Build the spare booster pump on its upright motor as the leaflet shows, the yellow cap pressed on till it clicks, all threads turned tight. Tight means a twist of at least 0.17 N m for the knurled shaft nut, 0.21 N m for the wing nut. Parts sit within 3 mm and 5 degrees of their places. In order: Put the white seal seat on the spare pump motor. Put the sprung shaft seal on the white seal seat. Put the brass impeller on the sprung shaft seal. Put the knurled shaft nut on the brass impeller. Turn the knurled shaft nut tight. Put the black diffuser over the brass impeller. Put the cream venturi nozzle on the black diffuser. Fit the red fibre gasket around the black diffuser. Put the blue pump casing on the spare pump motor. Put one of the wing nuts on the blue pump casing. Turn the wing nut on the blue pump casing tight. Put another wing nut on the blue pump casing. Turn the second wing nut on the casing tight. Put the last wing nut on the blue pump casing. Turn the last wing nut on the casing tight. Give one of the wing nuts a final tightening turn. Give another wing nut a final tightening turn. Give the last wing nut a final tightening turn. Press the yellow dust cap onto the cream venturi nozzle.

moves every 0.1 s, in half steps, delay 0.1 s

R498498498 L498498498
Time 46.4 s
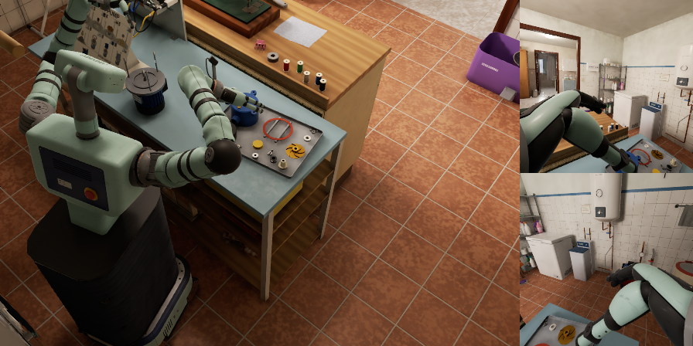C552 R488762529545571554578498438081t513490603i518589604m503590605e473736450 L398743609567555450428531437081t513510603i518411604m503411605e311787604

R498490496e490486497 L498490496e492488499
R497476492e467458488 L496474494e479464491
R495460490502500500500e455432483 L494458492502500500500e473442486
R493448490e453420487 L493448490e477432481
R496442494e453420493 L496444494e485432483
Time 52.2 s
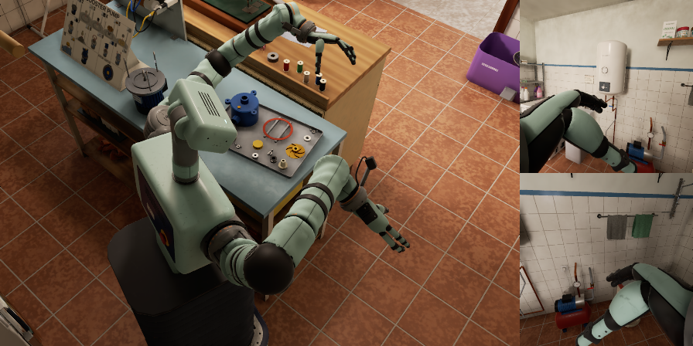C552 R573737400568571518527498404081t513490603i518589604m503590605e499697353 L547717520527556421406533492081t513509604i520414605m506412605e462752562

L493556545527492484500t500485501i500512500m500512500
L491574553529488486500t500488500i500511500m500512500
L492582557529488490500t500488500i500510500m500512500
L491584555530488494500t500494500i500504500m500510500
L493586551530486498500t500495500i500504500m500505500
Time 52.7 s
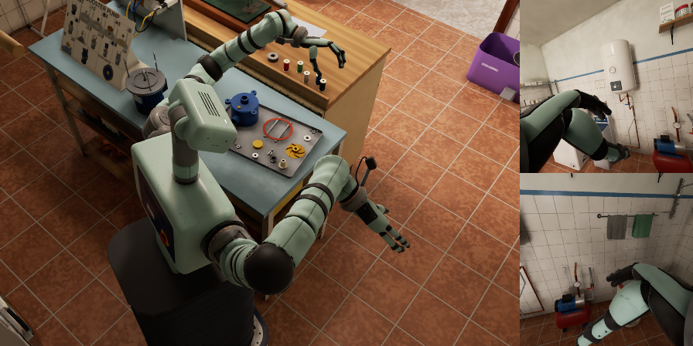C552 R573737400568571518527498404081t513490603i518589604m503590605e499697353 L546736534540570441411546493046t513490605i520433606m505431605e451764567

L495586548528486502500m500501500
L493586549526486504500t501488499i500507499m500505499
L495584548524486506500t500500499i500501500m500501500
L495586550525486508500t500501500
L495588550523486511500
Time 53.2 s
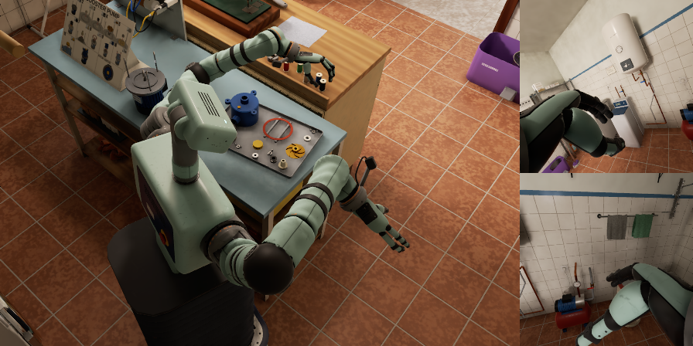C552 R573737400568571518527498404081t513490603i518589604m503590605e499697353 L545761549544583466411544493035t513484604i520437605m505436605e441773568

L497586548521486515500
L497586546519486517500e494522496
L497588546517486519500e498524494
L497588548515486521500
L497586548515488523500
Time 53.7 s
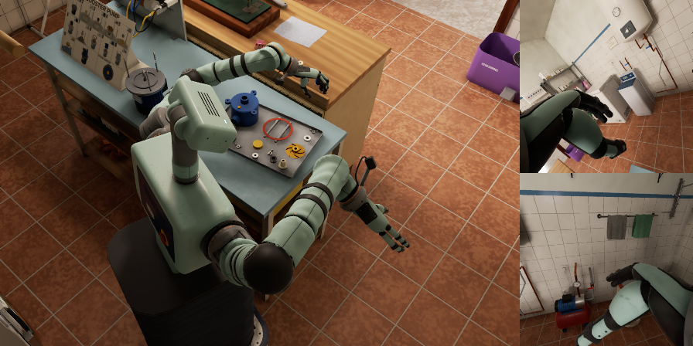C552 R573737400568571518527498404081t513490603i518589604m503590605e499697353 L544787564533593487406532488038t513486604i520436606m505435605e439779567

L499588546514490525500
L499588544512490525500
L499588544510490527500
L501586542506492528500
L500570530503494522500
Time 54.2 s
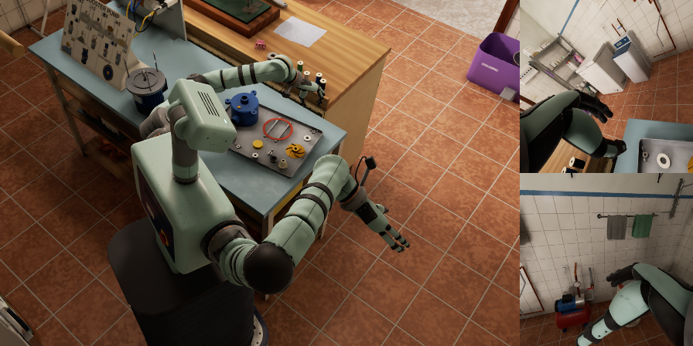C552 R573737400568571518527498404081t513490603i518589604m503590605e499697353 L543813578510600499402509481038t513486604i520436606m505435605e446783564

L499550516503496514500
L498526506501498508500
hold
hold
hold
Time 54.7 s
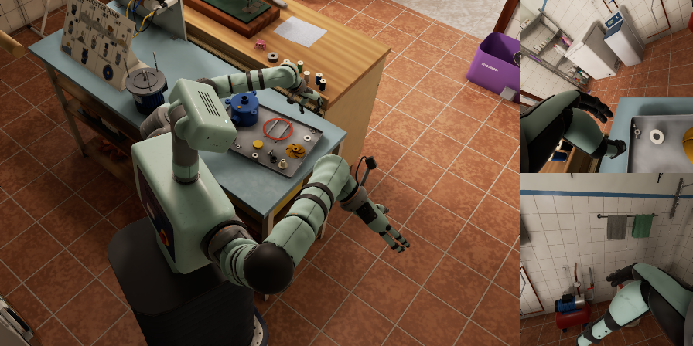C552 R573737400568571518527498404081t513490603i518589604m503590605e499697353 L543823582500600500402499479038t513486604i520436606m505435605e449784563

L500496498
hold
L500494498
L500492496
hold
hold
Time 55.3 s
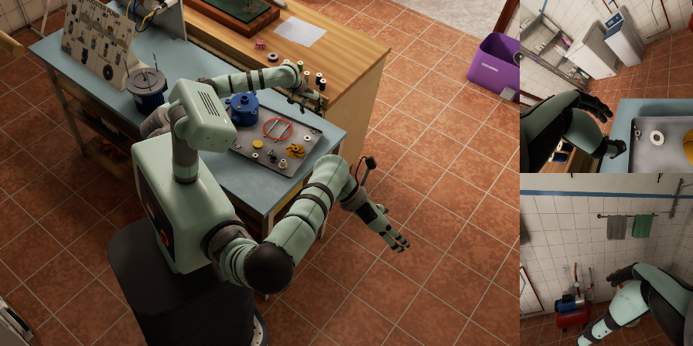C552 R573737400568571518527498404081t513490603i518589604m503590605e499697353 L543822581500600500402500479038t513486604i520436606m505435605e449784563

hold
L498518498502496498500
L498544496502492498500
L498564494500488500500
L497574492500486500500
L497568492500488500500
